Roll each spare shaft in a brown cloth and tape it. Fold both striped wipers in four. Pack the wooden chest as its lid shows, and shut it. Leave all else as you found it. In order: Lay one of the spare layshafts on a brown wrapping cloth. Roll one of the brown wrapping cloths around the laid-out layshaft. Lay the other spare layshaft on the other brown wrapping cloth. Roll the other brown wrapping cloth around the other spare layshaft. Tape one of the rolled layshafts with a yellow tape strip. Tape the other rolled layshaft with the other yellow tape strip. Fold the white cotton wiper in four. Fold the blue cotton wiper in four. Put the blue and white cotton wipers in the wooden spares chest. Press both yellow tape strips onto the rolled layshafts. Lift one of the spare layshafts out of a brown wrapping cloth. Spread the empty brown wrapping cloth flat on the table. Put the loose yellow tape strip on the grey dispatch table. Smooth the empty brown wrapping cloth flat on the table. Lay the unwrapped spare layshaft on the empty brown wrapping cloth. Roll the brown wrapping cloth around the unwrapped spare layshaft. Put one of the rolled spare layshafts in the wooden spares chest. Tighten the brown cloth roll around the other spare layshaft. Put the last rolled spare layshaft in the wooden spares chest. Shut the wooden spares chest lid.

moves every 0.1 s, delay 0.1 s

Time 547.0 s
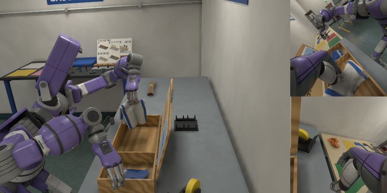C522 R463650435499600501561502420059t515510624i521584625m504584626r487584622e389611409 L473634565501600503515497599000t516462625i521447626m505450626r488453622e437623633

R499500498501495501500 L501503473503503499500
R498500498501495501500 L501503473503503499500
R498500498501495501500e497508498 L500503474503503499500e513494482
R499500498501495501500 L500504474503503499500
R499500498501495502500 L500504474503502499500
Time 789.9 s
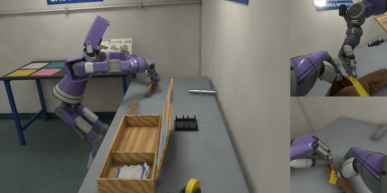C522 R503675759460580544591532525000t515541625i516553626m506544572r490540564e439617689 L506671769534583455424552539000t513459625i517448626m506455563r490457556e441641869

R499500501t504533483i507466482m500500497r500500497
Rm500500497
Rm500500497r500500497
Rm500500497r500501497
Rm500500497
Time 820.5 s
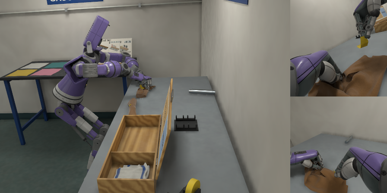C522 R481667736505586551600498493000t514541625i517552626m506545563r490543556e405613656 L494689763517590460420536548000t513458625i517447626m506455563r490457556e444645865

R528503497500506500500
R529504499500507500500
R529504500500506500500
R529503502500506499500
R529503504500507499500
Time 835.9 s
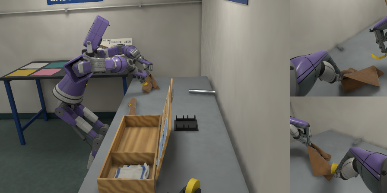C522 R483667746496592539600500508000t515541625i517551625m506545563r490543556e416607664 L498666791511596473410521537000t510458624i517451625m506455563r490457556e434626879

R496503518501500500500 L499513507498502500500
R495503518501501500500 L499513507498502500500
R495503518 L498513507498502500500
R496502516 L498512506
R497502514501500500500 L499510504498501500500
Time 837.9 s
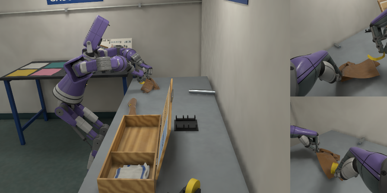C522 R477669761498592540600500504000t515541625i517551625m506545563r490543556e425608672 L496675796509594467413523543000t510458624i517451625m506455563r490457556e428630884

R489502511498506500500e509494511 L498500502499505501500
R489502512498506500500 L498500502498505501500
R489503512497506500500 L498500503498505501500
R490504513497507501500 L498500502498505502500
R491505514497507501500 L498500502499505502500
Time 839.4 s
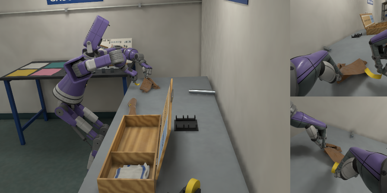C522 R466677781507597524595501469000t515540625i517551625m506545563r490543556e444606706 L492675798493591459425522562000t510458624i517451625m506455563r490457556e425631885

R502510509499504500500 L499500502499504502500
R502510506 L499500501499504501500
R502509504e502501508
R502506502e501501504 L499500500499502500500e500498500
R501503501
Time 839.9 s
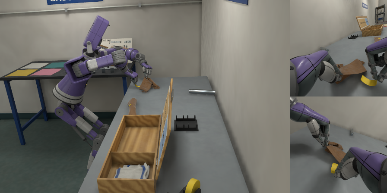C522 R467681784508597523594500465000t515541625i517551625m506545563r490543556e445608712 L491675799489590458428522566000t510458624i517451625m506455563r490457556e425632885

hold
hold
hold
hold
hold
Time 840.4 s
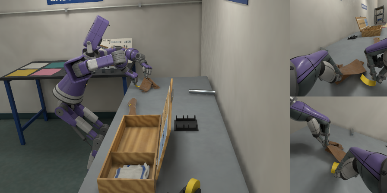C522 R467682784508597523594500465000t515541625i517551625m506545563r490543556e446608712 L491675799489590458429523566000t510458624i517451625m506455563r490457556e425631885

hold
R501500501 L500501501
R501500502
R500500504500501500500 L500502502
R500500504 L499503502
R500501505500502500500 L499504502
R501501506500502500500 L499503502
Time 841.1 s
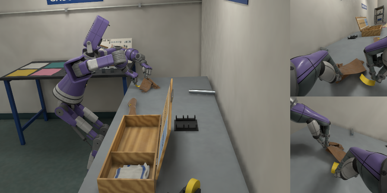C522 R467682786509597523593500464000t515541625i517551625m506545563r490543556e446608714 L491676800489590458429523566000t510458624i517451625m506455563r490457556e425632886

R501501507500503500500 L500503502
R502501507500503500500 L500504502
R501501507500503500500 L499504502
R501501506500503500500 L499504502
R501502505500504500500 L499504502
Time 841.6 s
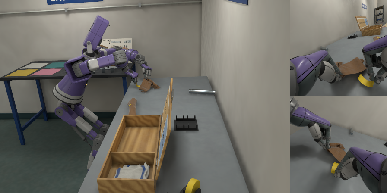C522 R468682789510597523591500459000t515541625i517551625m506545563r490543556e447609719 L490678801489590458429523566000t510458624i517451625m506455563r490457556e424632886

R502503504500505500500 L499504502
R504503502500504500500 L499504502
R505503500 L498504501
R506503499 L498504501
R506502499 L498504501
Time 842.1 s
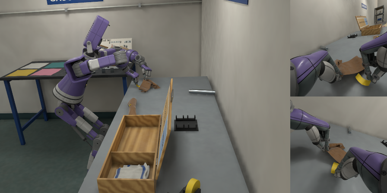C522 R469684790511597522589501455000t515541625i517551625m506545563r490543556e447611721 L490680801489590458429523566000t510458624i517451625m506455563r490457556e423633886

R506501498 L498504502
R506500498 L498504502
R505500497 L499503501
R504500497 L499503501
R503500498 L499502501
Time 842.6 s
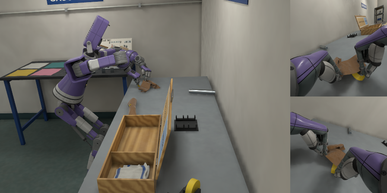C522 R472684789511597522589501455000t515541625i517551625m506545563r490543556e447611720 L489682802489590458429523567000t510458624i517451625m506455563r490457556e423634887

R502500499 L499502501
hold
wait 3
L501502500
L501504500
L501505501
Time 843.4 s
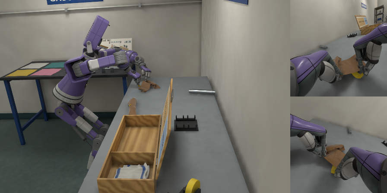C522 R473684789511597522589500455000t515541625i517551625m506545563r490543556e447611720 L489683802489590458429523566000t510458624i517451625m506455563r490457556e422634887

L501505501
L501506501
L501507500
L501507501
L500506501
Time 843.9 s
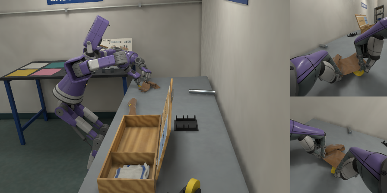C522 R473684789511597522589500455000t515541625i517551625m506545563r490543556e447611720 L489686803489590458429523566000t510458624i517451625m506455563r490457556e423635887

L500505501
L500504500
L501503500
hold
hold
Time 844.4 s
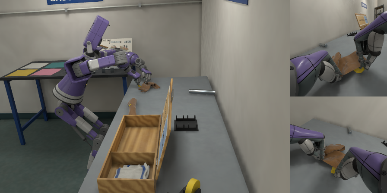C522 R473684789511597522589500455000t515541625i517551625m506545563r490543556e447611720 L490688803489590458429523566000t510458624i517451625m506455563r490457556e423636886

hold
Lt509471487i506527485m500500501r500500501
Lt507486494i502513494m500501505r500502504
Lt506503499i499495499m500499507r500503507
Lt505509500i498488501m500501509r500501505
Lt506510500i498487500m500501507r500501506
Lt505509501i499489501m500500502r500500505
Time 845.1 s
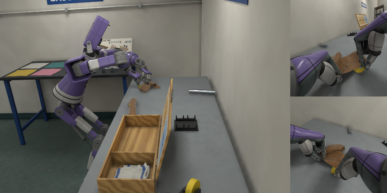C522 R473684789511597522589500455000t515541625i517551625m506545563r490543556e447611720 L490688803489590458429523566001t514465624i516441625m506456572r490459562e423636886

Lt501503501i499497500m500500502
hold
Lt499495499i500504499m500501501r500500499
Lt499499500i500501500m500500501r500501500
Li500501500
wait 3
L499499500r500499500
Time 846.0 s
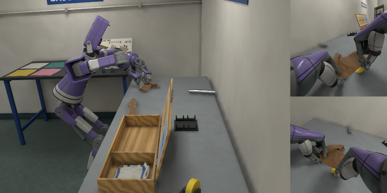C522 R473684789511597522589500455000t515541625i517551625m506545563r490543556e447611720 L490688803489590458429523566004t515467625i515439625m506456575r490460566e423636886

L499497501
L499494503
L499491503
L499488502500502500500
L500487501500503500500
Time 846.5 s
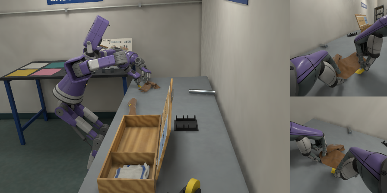C522 R473684789511597522589500455000t515541625i517551625m506545563r490543556e447611720 L489685804489590458430523567004t515467625i515439625m506456575r490459566e422635887

L501488499499505500500
L501490497498506499500
L501494493498507499500
L500497489498506499500
L500499487498505499500
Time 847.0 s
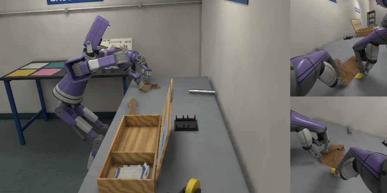C522 R473684789511597522589500455000t515541625i517551625m506545563r490543556e447611720 L489681802486589457436525573004t515467625i515439625m506456575r490459566e423635886

L500499487498504499500e508500494
L500500487499504499500
L500499487499504499500
L499500487498504499500
L498500487498504499500
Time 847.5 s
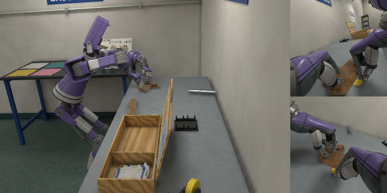C522 R473684789511597522589500455000t515541625i517551625m506545563r490543556e447611720 L489680795484588456443528577004t515467625i515439625m506456575r490459566e428636883

L498501487499505499500
L497503487499505499500
L496505489499504500500
L495507490499504500500
L496507492499504500500
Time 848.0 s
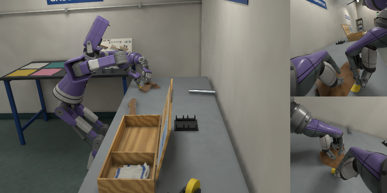C522 R473684789511597522589500455000t515541625i517551625m506545563r490543556e447611720 L488682789482587455449531580004t515467625i515439625m506456575r490459566e432639880

L496507492499504500500
L497505495
L498504497500501500500
hold
L499501499
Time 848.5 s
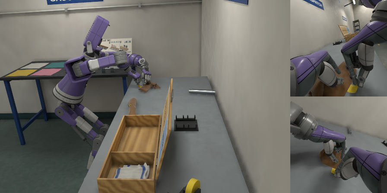C522 R473684789511597522589500455000t515541625i517551625m506545563r490543556e447611720 L486684786480587455453531582004t515467625i515439625m506456575r490459566e433641878

hold
hold
L500500499
L500501498
L500502497
L500503497
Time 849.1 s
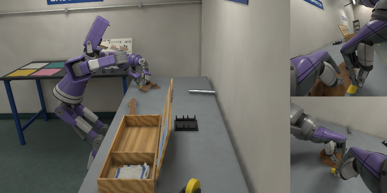C522 R473684789511597522589500455000t515541625i517551625m506545563r490543556e447611720 L486685785480587455453531582004t515467625i515439625m506456575r490459566e433641877

L500504497
L499505498
L499506499
L500507500
L501506500
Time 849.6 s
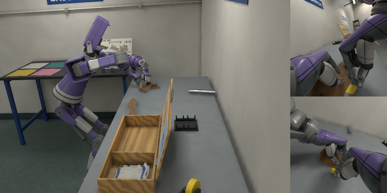C522 R473684789511597522589500455000t515541625i517551625m506545563r490543556e447611720 L486687784480587455453531582004t515467625i515439625m506456575r490459566e434643877

L500505500
L500504500
L499504500
R501500500 L499504500500501500500t500501500e501498499
hold
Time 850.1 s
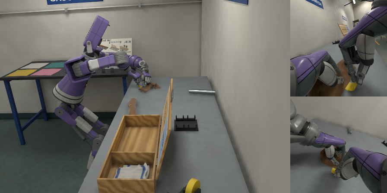C522 R473684789511597522589500455000t515541625i517551625m506545563r490543556e447611720 L486689784480587455453532582003t516466624i515439625m506456575r490459566e434643876

Lt499503500
hold
Lt498504501
L500503500
L501504501t498505501
Lt498505501
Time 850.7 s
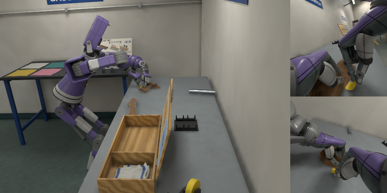C522 R473684789511597522589500455000t515541625i517551625m506545563r490543556e447611720 L486689784480587455453532583002t516465624i515439625m506456575r490459566e434643876

Lt497506501
Lt496507502
hold
R500500500t504533484i506470483 Lt495507502
R498500500t503524489i504479490m500499503r500500502 Lt495508502
R496500501t501506496i500496497m500498507r500498506
R496500502t501493499i499511501m500499507r500496507 L499505501t494509501
R496500503t501491500i499511500m500500506r500498507
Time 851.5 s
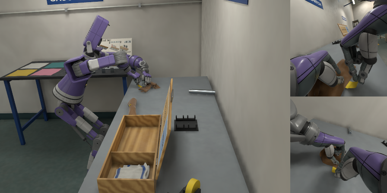C522 R472684789511597522589500455000t514540624i517551625m506543567r490541559e447611720 L486689784480587455453532583002t517465624i515439625m506456575r490459566e434643876

R496500502t501491500i498512500m500500506r500500505 Lt494510501
R496500502t500495501i499505500m500499503 Lt494510502
Rt500499500i500501500m500500502 Lt493511502
R499501501m500500501r500500501
Ri500499500
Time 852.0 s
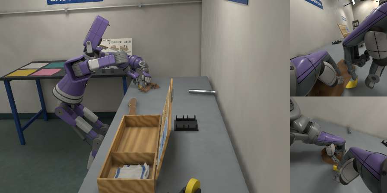C522 R470684790511597522589500455006t515532624i515562625m507543574r490540566e447611721 L486689784480587455453532583002t516465624i515439625m506456575r490459566e434643876

Lt493512502
L500505501
R499498501 Lt492513502
R497497502
R495496503
R495497502 Lt492513501
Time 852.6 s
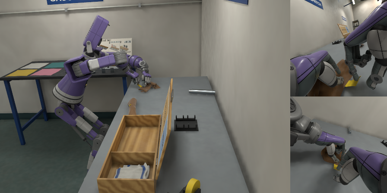C522 R469683790511597522589500455006t515532624i515562625m507543574r490540566e447611721 L486689784480587455453532583003t516466624i515439625m506456575r490459566e434643876

Ri500499500
Lt492514501
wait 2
R499498501
R497497502i500498499
R496496503 Lt492514502
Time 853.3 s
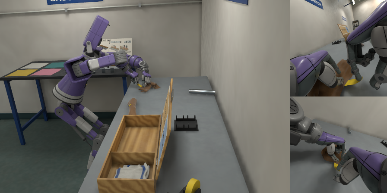C522 R468682791511597522589500455006t515532624i515562626m507543574r490540566e447610722 L486689784480587455453532583004t515467624i515439625m506456575r490459566e434643876

R497496502
hold
Ri500501500
hold
hold
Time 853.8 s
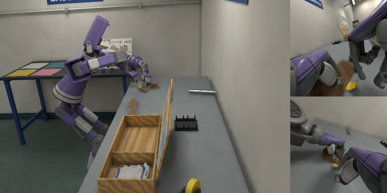C522 R466681791511597522589500455005t515532624i516560625m507543574r490540566e447609722 L486689784480587455453532583004t515467624i515439625m506456575r490459566e434643876

hold
hold
R501501501
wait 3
R499498501
R498497502
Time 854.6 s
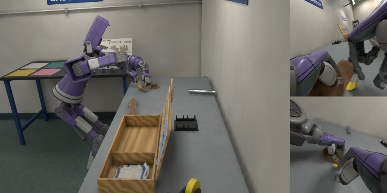C522 R466681791511597522589500455006t515532624i516561625m507543575r490540566e447609722 L486689784480587455453532583004t515467624i515439625m506456575r490459566e434643876

R497496502
R497496501
hold
hold
hold
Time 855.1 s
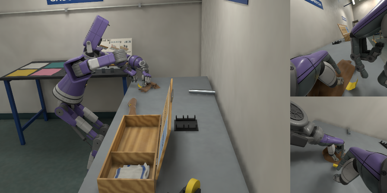C522 R465679792511597522589500455006t515532624i516561625m507543575r490540566e447608723 L486689784480587455453532583004t515467624i515439625m506456575r490459566e434643876

R500498498
R498495495 L500506502t493514501
R497492491 L500503502
R496491487 L500500502
R496490482500499500500 L500498502
R495490478500497500500 L499496501t496510501
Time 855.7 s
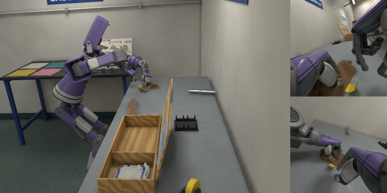C522 R464676787511597522589500455006t515532624i516561625m507543575r490540566e445605717 L486688784480587455453532583009t512472625i515439625m506456575r490459566e434642876

R496492476501494500500 L498497502t498506501
R497493475501492500500 L496499504t500501501
R498495475501491500500 L495500505t503494500
R498496475501491499500e484494465 L495500505t504492500
R497497477501492499500e484497467 L497503504t504491499
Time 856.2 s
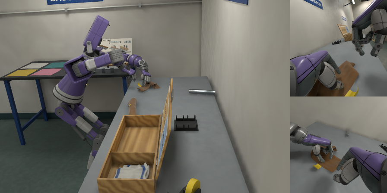C522 R462672776509597525594501465006t515532624i516561625m507543575r490540566e442603702 L485687786480587455453532583014t510477626i515439625m506456575r490459566e433642878

R498498480501493500500 L499506502t503493499
R499499485501495500500 L500507500
R500500489500497500500 L501507499
R500500494500498500500 L500506500
hold
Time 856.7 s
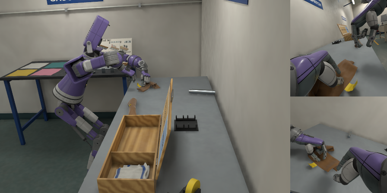C522 R462671767507596527597500475006t515532624i516561625m507543575r490540566e435603687 L484689787480587455453532583002t516465624i515439625m506456575r490459566e432643878

Lt499503500
hold
Lt498504501
R500500500 L500501499t498505501
L500498499
L500495500t497506501
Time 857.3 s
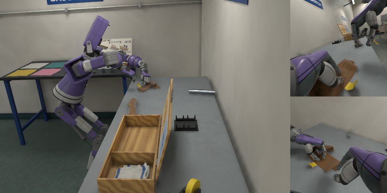C522 R462671766506596527597500476006t515532624i516561625m507543575r490540566e435603687 L484689787480587455453532583002t516465624i515439625m506456575r490459566e432643878

L499494500
L499495498t500500501
L498498495t501498500
L498500494
L498501494
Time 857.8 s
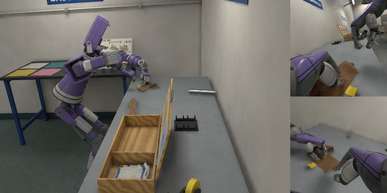C522 R462671766506596527597500476006t515532624i516561625m507543575r490540566e435603687 L484687785479587455454532583005t514468625i515439625m506456575r490459566e432642878

L498503496
L499505499
L500507500
L500506500
L500505500
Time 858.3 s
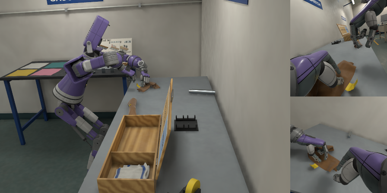C522 R462671767506596527597500476006t515532624i516561625m507543575r490540566e435603687 L483689784480587455454532583004t516467624i515439625m506456575r490459566e433643878

hold
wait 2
L500501499t498503501
L500497499
L501491499t497503501e501492501
L503485501t498502500
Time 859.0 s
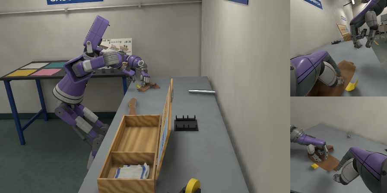C522 R462671766506596527597500476006t515532624i516561625m507543575r490540566e435603687 L484688784479587455454531583005t515468625i515439625m506456575r490459566e433643878

L505481503503498499500t500499500
L506480505506497498500
L508479507507497498500t501499500
L509481509507497498500
L511483510506497498500
